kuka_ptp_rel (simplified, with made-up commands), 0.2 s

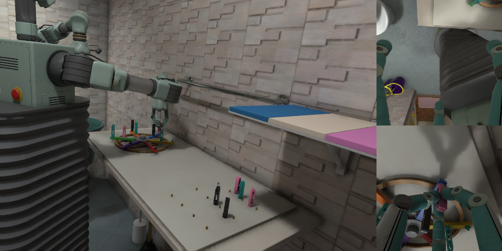R joints 77 37 -76 80 -142 117 -82, 571 -263 920, -1 -3 -100, -11 -99 3, 6, tips 0 -7 144, 11 6 145, -12 6 145. L joints 107 20 -68 120 -110 132 -31, 325 55 1166, 0 0 -100, 0 -100 0, 142, tips 0 82 147, 71 -41 147, -71 -41 147. Torso joints 383. Base. Camera -641 -867 1279, 91 33 -25, 36 -93 10

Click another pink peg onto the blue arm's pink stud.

R: PTP_REL {A1 0.21, A2 -0.01, A3 -0.04, A4 0.11, A5 0.04, A6 0.20, A7 0.02}
R: GRIP(0.0)
R: SET_thumb({thumb_x 0.0, thumb_y -15.6, thumb_z 8.7})
R: SET_index({index_x 21.2, index_y 12.4, index_z 14.6})
R: SET_middle({middle_x -23.1, middle_y 12.5, middle_z 15.7})
